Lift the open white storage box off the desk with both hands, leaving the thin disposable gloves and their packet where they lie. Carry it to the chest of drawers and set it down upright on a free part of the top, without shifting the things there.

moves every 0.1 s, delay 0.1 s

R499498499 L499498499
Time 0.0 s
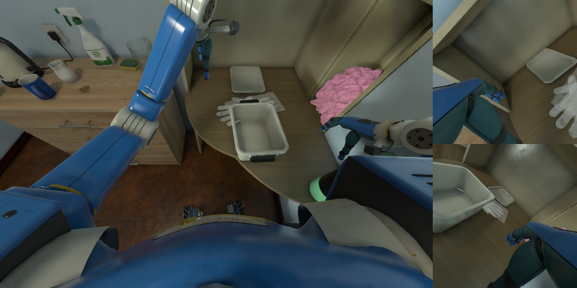C560 R600606312500600500491500600096t515488623i521606624m504606625e621585212 L491574371500600500509500400096t515512623i521394624m504394625e444580308

R499497499 L499497499
R499492499e500494500 L499493499e501494500
R499486499e500488500 L499487499e500488500
R499480499e500481500 L499480498e500481500
R499475499e501478501 L499474498e501477501
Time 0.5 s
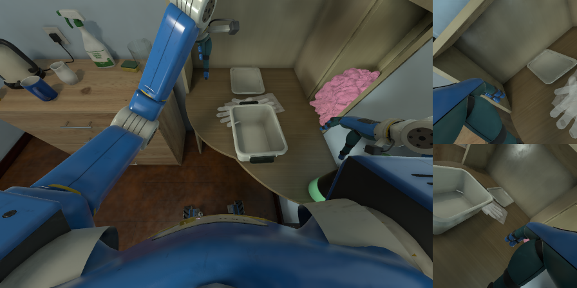C560 R600606312500600500491500600096t515488623i521606624m504606625e621586212 L491573371500600500509500400096t515512623i521394624m504394625e444581308

R499469499e502475502 L499469499e502472502
R499471499e501476502 L499472499e501474501
R499473499e501476501 L499473499e501475501
R499477499e500478500 L499477498e500478500
R499477499e500478500 L499476499e501478500
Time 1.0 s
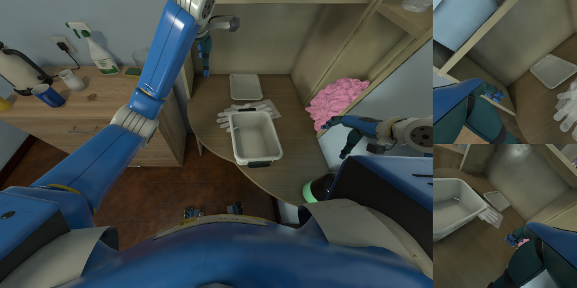C560 R600604312500600500491500600096t515488623i521606624m504606625e621586213 L491572371500600500509500400096t515512623i521394624m504394625e444580308

R499476499e500478500 L499477499e500478500
R499475499e500477500 L499475499e501477500
R500475499e500476500 L499475498e500476500
R499475498e500476500 L499475498e500476500
R499476498e500477500 L499477499e500478500
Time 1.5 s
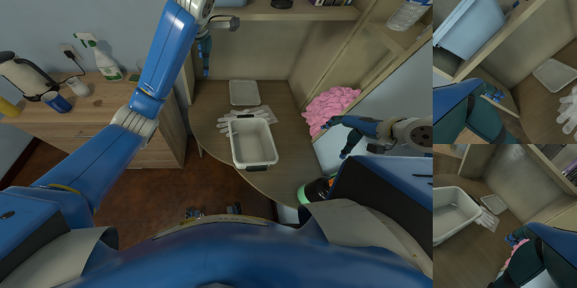C560 R600604312500600500491500600096t515488623i521606624m504606625e621586213 L491572371500600500509500400096t515512623i521394624m504394625e445580308

R499477499e500478500 L499477499e501478500
R499477499e500478500 L499477499e501478500
R499476499e500478501 L499476499e500477500
R499475499e500478501 L499476499e500477500
R499477499e500477500 L499477498e500478500
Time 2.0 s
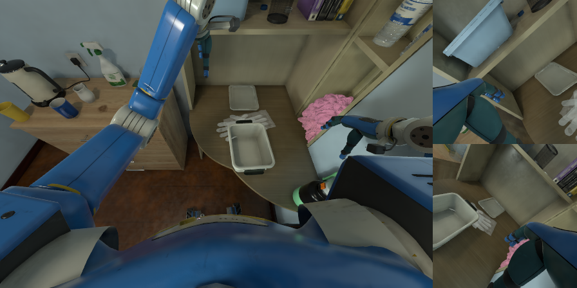C560 R600604312500600500491500600096t515488623i521606624m504606625e621585213 L491572371500600500509500400096t515512623i521394624m504394625e444579308

R499480499e499479499 L499481498e500480499
R499487498e498484498 L498486498e500486498
Le500492499
R499497499 L499497499
hold
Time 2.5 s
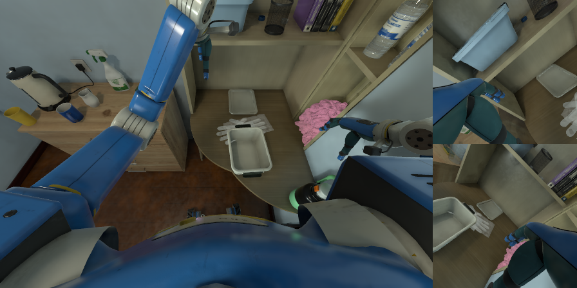C560 R600606312500600500491500600096t515488623i521606624m504606625e621585212 L491574371500600500509500400096t515512623i521394624m504394625e444581308

hold
hold
hold
B501503497
B504513487
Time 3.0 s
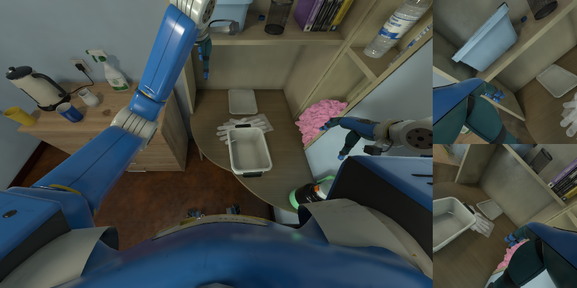C560 R600606312500600500491500600096t515488623i521606624m504606625e621585212 L491574371500600500509500400096t515512623i521394624m504394625e444580308

B509527473
R495497499 B514541460
B518550451
B520556444
B520557443
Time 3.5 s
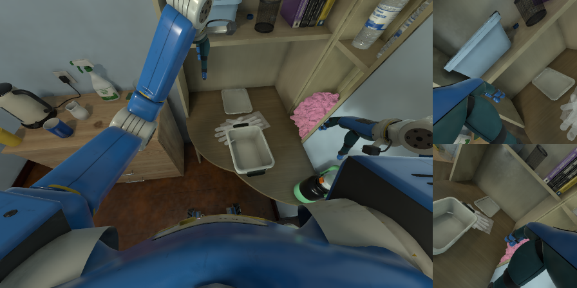C560 R598606312500600500490500600096t515488623i521606624m504606625e621585214 L489573371499600500509500400096t515512623i521394624m504394625e442581306

B520556444
B517547451
B514537461
B509525474
B504511488
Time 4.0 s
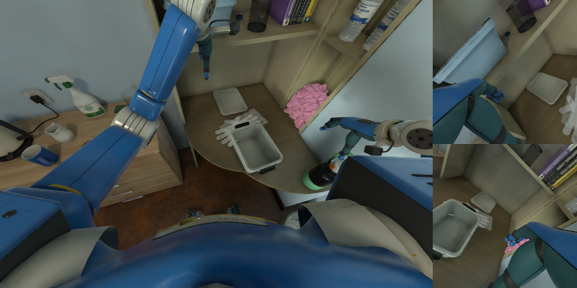C560 R601605312501600500491500600096t515488623i521606624m504606625e625585213 L492574371501600500509500400096t515512623i521394624m504394625e448580307

hold
hold
hold
hold
hold
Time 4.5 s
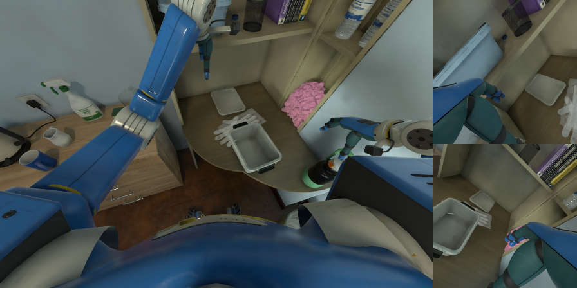C560 R600606312500600500491500600096t515488623i521606624m504606625e620585212 L491573371499600500509500400096t515512623i521394624m504394625e444580308

hold
hold
hold
hold
hold
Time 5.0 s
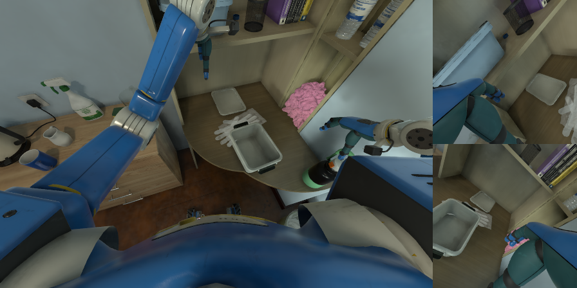C560 R600606312500600500491500600096t515488623i521606624m504606625e621585212 L491574371500600500509500400096t515512623i521394624m504394625e444580308

R498500500500502500500t500505501i500495501m500494500 L499503498500502500500t500496501i500505501m500505500
R495502502500505500500t500512501i500488501m500488500 L497509497500505500500e489504498
R492506505500509500500i500486501m500488500 L496517496500509500500i500507501m500505500e480507496
R489508507500513500500t500513500i500489500m500488500 L495523495500513500500t500495500m500505500e473510493
R487512509500517499500t500512500i500489500m500488500 L495531494500517499500t500488502i500506501m500503500e471515489
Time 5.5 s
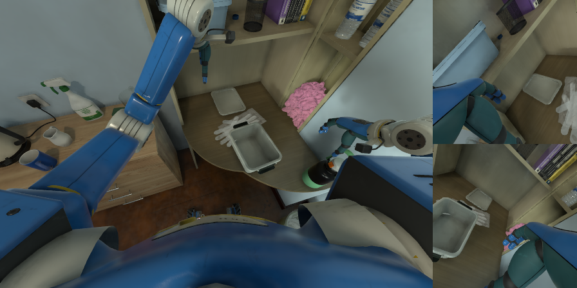C560 R598608314500600500499500600079t515499624i521592626m504595625e620586214 L490578370499600500501500400093t515508624i521401626m504399625e440582307

R486514510500519499500t500513500i500489500m500488500 L495537494500519499500t500497500i500501500m500503500e473520485
R485515511501520500500t500511500i500489500m500488500 L495540494500520499500t500487502i500509501m500505500
R485516512501520500500t500511500i500495500m500497500 L495541493500520500500t500503499i500498499m500501500
R485516512500520500500t500502500i500497500m500496500 L496541493500520500500
R485516511500520500500t500505499i500494499m500496499 L496542493500521500500
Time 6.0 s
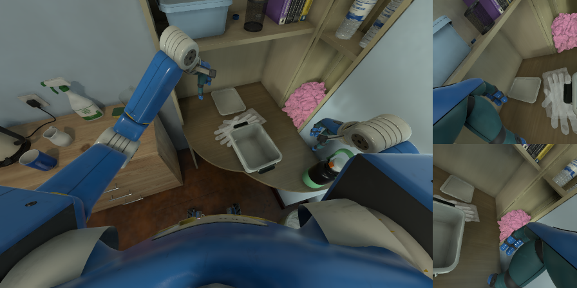C560 R591617320500600500535500594047t515517624i521578626m504580625e619594226 L489600367499600500465500406081t515501625i521405626m504404625e426594298

R485517511500521500500t501519496i500484497m500490498 L496543493500521499500
R485518511500521499500t500506499i500496499m500498499 L495544493500521499500
R485518512500521499500t500494501i500506501m500502501 L496544493500520499500
R485518512500520500500 L496545494500520500500
R485520512500520500500t500492501 L497548494500520500500
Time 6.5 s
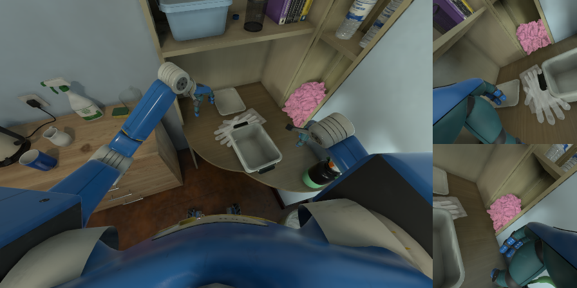C560 R585625326500600500563500578039t515521624i521574625m504576625e614603238 L487620365500600500437500422086t515503624i521403625m504403625e421601290

R485521511500520500500i500501500 L497549494500521500500
R485522511500520500500 L497552494500520499500
R485524511500520500500 L498554494500520499500
R487525511500519499500 L499556494500519500500
R488525509500517499500 L500553496500517500500
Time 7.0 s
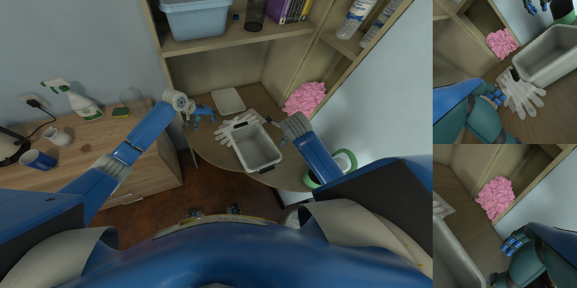C560 R578637332500600500586500552045t515516624i521577625m504577625e601613251 L487646362500600500415500448086t515504624i521403625m504403625e419605285

R491523507500513500500 L500548497500513500500
R494519504501508500500 L502539498501508500500
R497513501501504500500 L502528498501504500500
R498509499 L502519498
R499504499 L501509499500501500500
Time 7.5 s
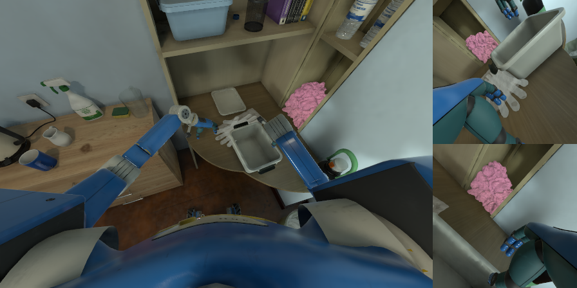C560 R575648335500600500593500537045t515516624i521577625m504577625e592619254 L487667362500600500407500463086t515504624i521403625m504403625e425608284

R499501499500500500500e502499502
hold
R500498499 L499498499
hold
hold
hold
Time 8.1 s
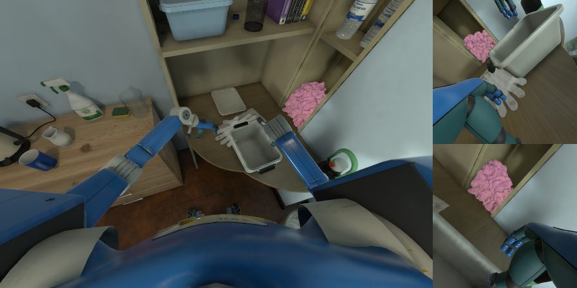C560 R575648335500600500593500537045t515516624i521577625m504577625e593618255 L488668362500600500407500464086t515504624i521403625m504403625e426608284

R499497498 L499497498
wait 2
L499498499
hold
R499498499
R499499499 L501500499
R499501499 L504504500
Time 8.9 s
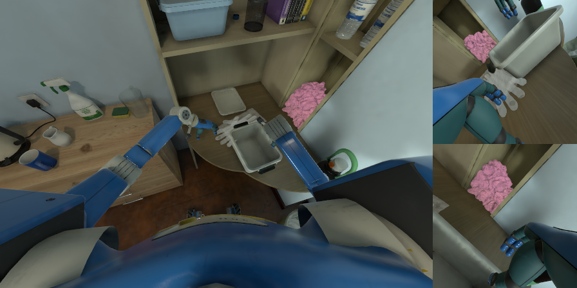C560 R575648335500600500593500537045t515516624i521577625m504577625e593618255 L487668362500600500407500463086t515504624i521403625m504403625e425608284

R500504499 L508511502
R500507499 L513518505
R501510499 L515523506
R501513499 L516526506
R500515499 L512526504
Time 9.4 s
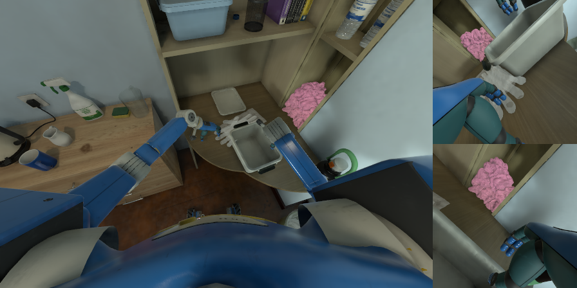C560 R575652335500600500593500537045t515516624i521577625m504577625e592619254 L493676364500600499407500464086t515504624i521403625m504403625e432607287

R499519499 L507521502
R499521499 L502514500
R500521499 L500506500
R499517499t500505500i500495500m500495500
R499514500
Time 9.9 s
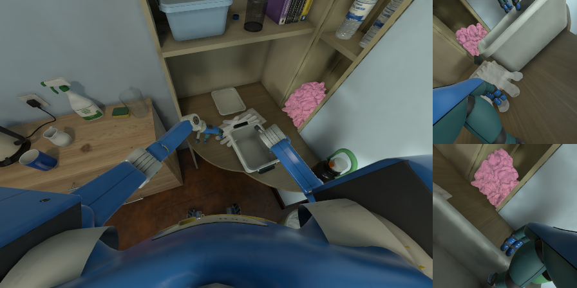C560 R575662335500600500593500537045t515517624i521577625m504577625e591620252 L496684365501600500407501464086t515504624i521403625m504403625e441606290

R499509500t500505500i500495500m500495500e500500501
Rt500505499m500499499e501499502 Lm499499501
Rt500501500m500499500
Rt500505499i500496499m500497499
R500499500t500500501i500498500m500498500
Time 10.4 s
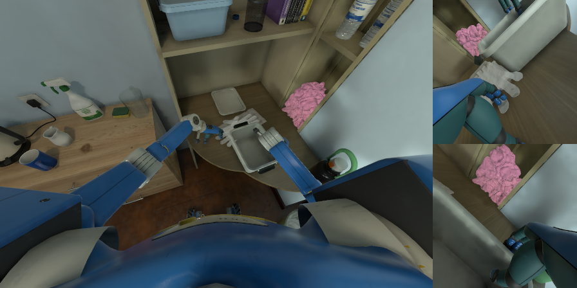C560 R575665335500600500593500537033t515523624i521571625m504572625e590620251 L496684365501600500407501464085t515504624i521403625m504403625e441606290

Rt500503500i500496500m500496500
Rt500502501i500497501m500496501
Rt500504500i500496500m500496500 Lm499498500
Rt500504500i500495500m500495500
Rt500505500i500494500m500495500
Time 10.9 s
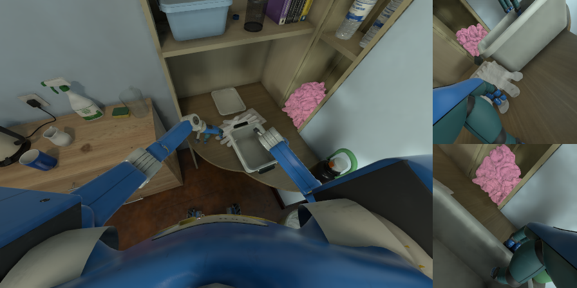C560 R575665335500600500593500537024t516527624i521565626m504566625e590620251 L496684365501600500407501464086t515504624i521403625m504403625e441606290

Ri500495500m500495500 Lm499498501
Rt499504500i500494500m500495500
Rt499504500i500494500m500495500
Rt500504500i500494500m500495500
Rt500505500i500499500m500495500
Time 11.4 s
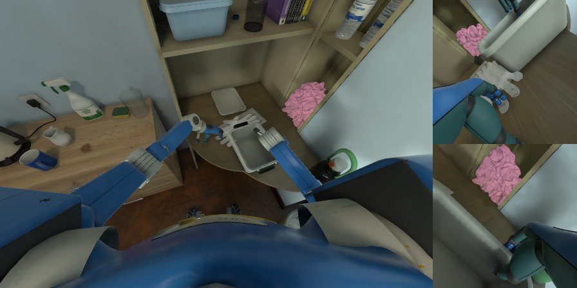C560 R576665335500600500593500537010t515533624i521557626m504558625e591620251 L496684365501600500407501464086t515504624i521403625m504403625e441606290

Rt500505500m500495500
Rt500500499m500495500 Lm499497500
Rt501506498i500492498m500499499
Rt501514494i499486495m500497497
Rt502522491i499482493m500495496 Lm499497501
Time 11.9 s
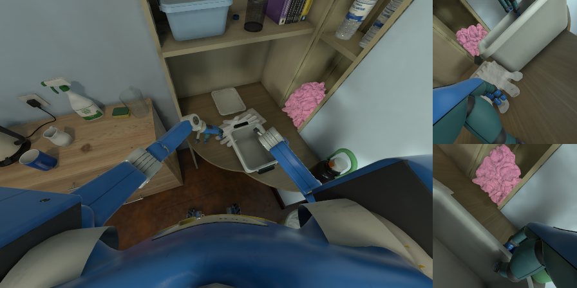C560 R576665335500600500593500537001t515537624i521554625m504552624e591620251 L496684365501600500407501464086t515504624i521403625m504403625e441606290

Rt502522491
Ri498486494
hold
Lm499497500
R499500499500500499500
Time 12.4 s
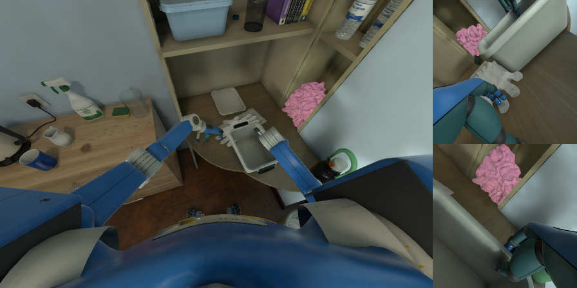C560 R575665335499600500593501537000t515538623i521553625m504551623e591620251 L496684365501600500407501464086t515503624i521403625m504403626e441606290

R500499499
R507497498
R516494496
R525492494
R532492494
R535492495t500527490i499489495
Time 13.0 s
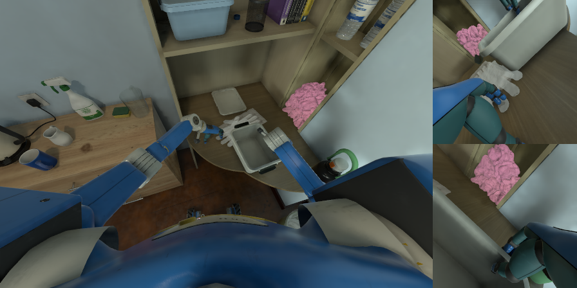C560 R581664333498600499593502537004t521528626i520546622m504547622e595619248 L497684365502600500407502464087t515503624i521402625m504400625e443606289

R537491496 Li500501501m499500500
R539492499i500494497e517489495
R539494504t497542487i500496498e516490499 Lm499503500
R536494505
Rt500532490i496483492m501496499 Lm499503501
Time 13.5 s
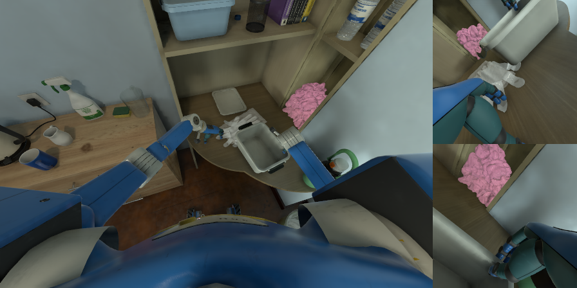C560 R592661333499600500593501537007t518526626i522547623m504548622e601615245 L497684365501600500407501464086t515504624i521403626m504401625e443605290

Rt501535488i497489495 Lm500501501
hold
Rm500498499 Li500500499
Rt500531489i503484493
R503498499t500516496i502493497m500498499
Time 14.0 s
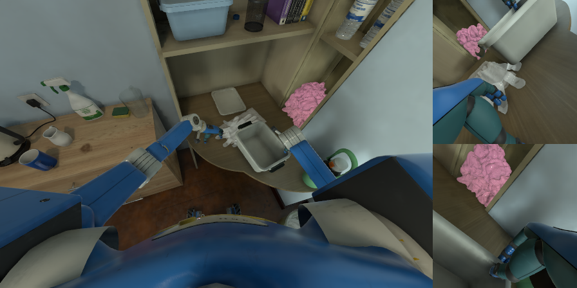C560 R593661333500600500593500537006t517530626i517552625m505550624e601615245 L496684365501600500407501464085t515503624i521404626m504403625e442606290

R499496499t501499500i499500500m500499499 Li500499500
R497496500t501497500i499502500m500501500 Lm501500500
R495497501500499500500t501495500i499504500m500503500 Lm501499500
R493498503500497500500t500492499i499513499m500512500
R491498506500496500500t499489498i501517500m500518501
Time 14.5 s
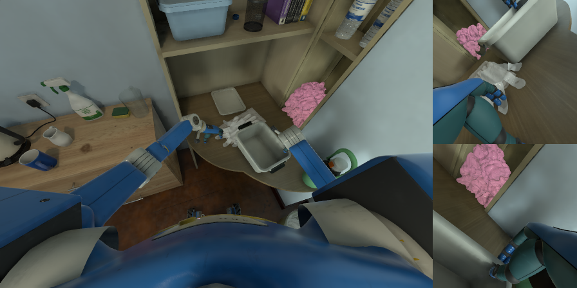C560 R591660334500600500593500538017t518524626i517556625m505555624e600615246 L496684366501600500407501463085t515503624i521402625m504404625e441606290

R489499509500495500500t498494498i501517500m500513500 Lm501498501
R488501511500494500500t498499499i503511501m500511501
R488503510500494500500
R489505509500494500500t499502500i502502500
R491507507500495500500i502500500 Lm500498501
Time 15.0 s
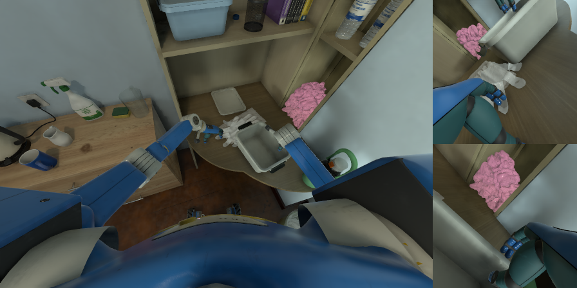C560 R587661338500600500589500546039t515519624i519573625m504572625e599616249 L496684366501600501407501463086t515503624i521402625m504403625e441606290

R494509505t500503500i502499500m500499500
R496510502500498500500t500505500i501498500
R498508501t501515497i500492498m500495498 Lm500497500
R499505500t500506499i500496499m500498499
Rt501514497i499490498m500494499
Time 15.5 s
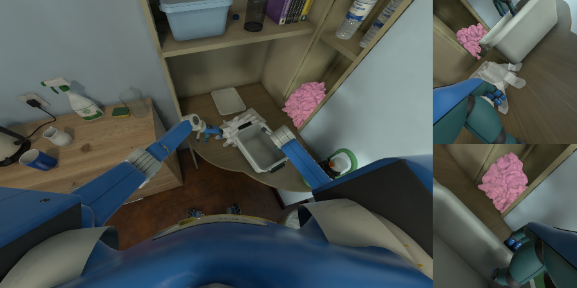C560 R585665340500600500587500550025t516529623i521568624m504570624e597616251 L496684366501600501407501463086t515503624i521402625m504403626e441606290

Rt499493501i500503501m500501501
Rt499495501i500503501
Rt499497502i500500502m500497501
Ri500497501m500496501
Ri500496500m500496500
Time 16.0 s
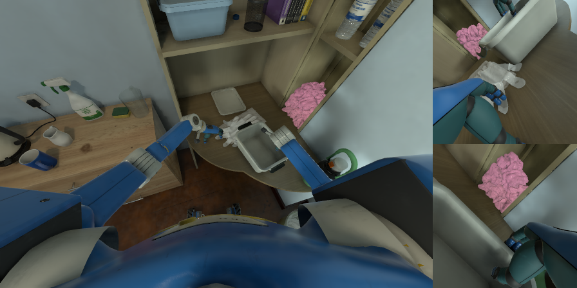C560 R585666340500600500587500550024t515528624i521567626m504567625e597616251 L496684366501600501407501463086t515503624i521402625m504403625e441606290

Rt500505500i500494500m500495500
Ri500494500m500495500
Rt500504500i500494500m500495500
Rt500504500i500494500m500495500
Rt500504500i500494500m500495500
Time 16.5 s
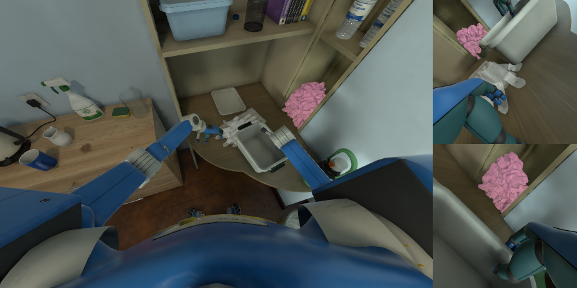C560 R585666340500600500587500550011t515534624i521559626m504560625e597616251 L496684366501600501407501463086t515503624i521402625m504403625e441606290

Rt500504500i500499500m500495500 Lm501497500
Rt500504500i500501499m500495500
R499499500t500499500m500495500
Rt500506498i500492498m500498499
Rt502518493i499485495m500496497
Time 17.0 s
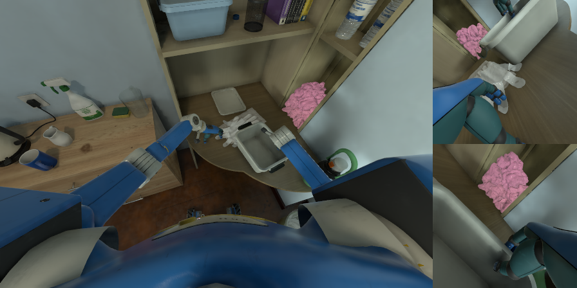C560 R585666340500600500587500550004t515537625i521558625m504553626e597616251 L496684366501600500407501463086t515503624i521402625m504402625e441606290

Rt503528487i499479492m500493495
Rt504529486i499481491m500493495
Rt504529486 Lm500498501
Ri502482492m501494497
hold
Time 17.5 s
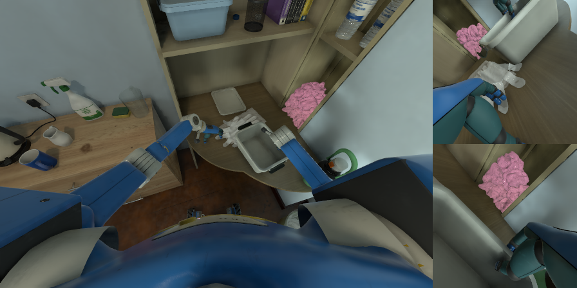C560 R585666340500600499587501550000t514539624i518552624m504551623e597616251 L496684366501600500407501463086t515503624i521402625m505402625e441606290

hold
R506497501 Lm500498500
R513494502
R519494502e511493499
R518496501e510493499
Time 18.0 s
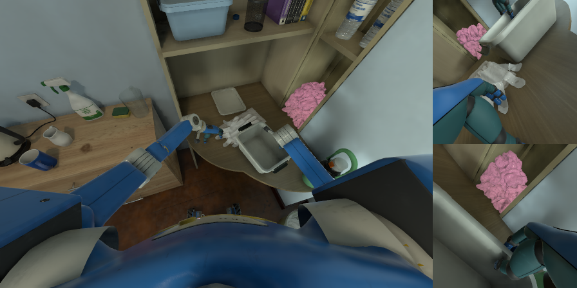C560 R589664341499600499587501549000t516539624i523551624m505552624e600615250 L496684366501600500407501463086t515503624i521402625m504402625e441606290

R512498501i497484493e506495499
Re502498500
hold
hold
hold
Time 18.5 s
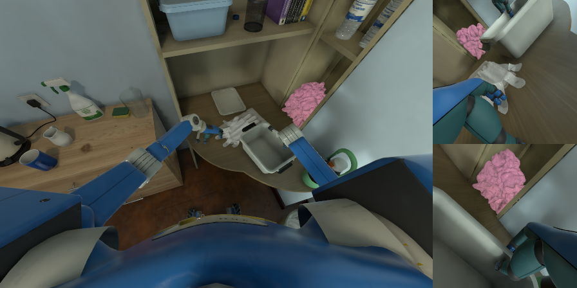C560 R592664341500600499587501550000t513539624i517552624m505552624e601614250 L496684366501600500407501463086t515503624i521402625m504403625e441606290

Lm500498501
Rt507529486i503483492
R499500501
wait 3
R500500499 L501495497
R500501499t506528486m500494497 L502487497t500493500i500506500m500504500
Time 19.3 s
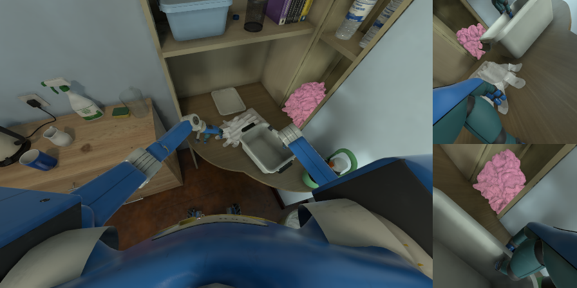C560 R592664341500600499587501550000t514539624i519551624m505552624e601614251 L496684366501600500407501463086t515503624i521402625m504403626e441606290

R500501499 L504474497t500487500i500512500m500510499
R499501499t506527487i501484493 L505462496500499500500t500488500i500512500m500510499
L510452493500498500500t500488500i500512500m500512500
R499501499 L514448491500498500500t500496500i500505500m500512500
R499500499m500495498 L522448488500497500500t500496500i500505500m500506500
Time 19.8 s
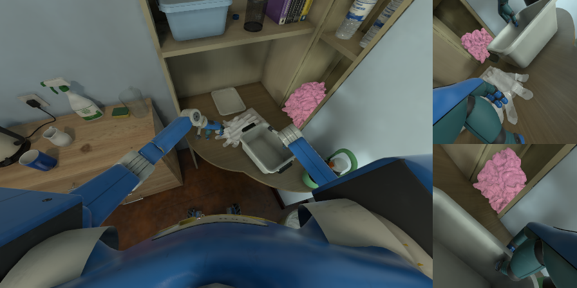C560 R592665341499600499587501550000t513539623i517552624m505552624e601614250 L499668363500600500408500462057t515489624i521418625m504415625e433607287

L530452485500496500500t500497500i500504500m500505500
L538461481500495500500m500503500e502494508
L545471478500494500500t500499500i500501500m500501500e510494508
L550484475500493500500t500489499i500507499m500504499e520499504
L553493474499493499500t500496500i500503500m500502500e531505498
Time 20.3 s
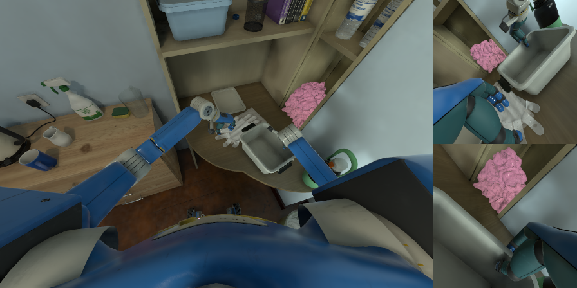C560 R592666341499600499587501550000t513539623i517552624m504552624e600614250 L514650356499600501410500456049t515486624i521422625m504422625e433605289

L552502474500493499500t501487498i500509499m500505499
L547509477500494500500t500504500i500497500m500499500
L534520482500496500500
L519528489500498500500i500494501m500497501
L507531495
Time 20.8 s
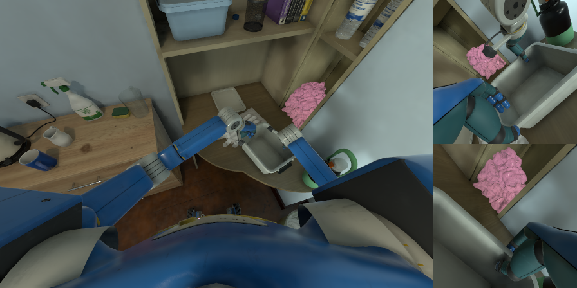C560 R592666341499600499587501550000t513539623i517552624m504552624e600614250 L537652345500600500416499446041t516480624i521425625m504424625e448608287

Ri502483492m500496498 L502526498t500495500i500504500m500504500
L499520499m500505500
L499514499i500505500m500505500e500499501
Ri497488494 L499507499t500495500i500504500m500502500e499498503
R500499499501500499500 Lt500499500i500502500m500501500e499498503
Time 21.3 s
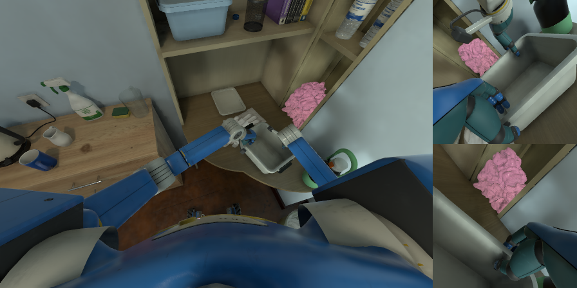C560 R592666341499600499587501549000t516539624i525551624m504552624e600614250 L540665344500600500416500446036t516478624i521427625m504427625e451610284

Lt500492499i500506499m500504499
Lt500497500i500505500m500505500
hold
Rt504526488i496486494 Lt499499501i500503501m500504501
Lt500498500i500504500m500505500
